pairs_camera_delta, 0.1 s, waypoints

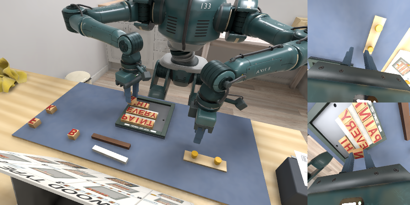R -85 -20 644, -7 78 62, -60 46 -65, 29. L 139 101 520, -5 79 62, -28 58 -76, 32. Base. Camera 1248, 5 -79 -61

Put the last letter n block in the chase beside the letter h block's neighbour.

R: position x=+69 y=+8 z=+11 rotation rx=+0.9 ry=-13.6 rz=-11.2 grip=-7 | L: position x=+50 y=+43 z=-34 rotation rx=-0.1 ry=+0.0 rz=-0.1 | base forward=+0 left=-1 turn_left=+0.0
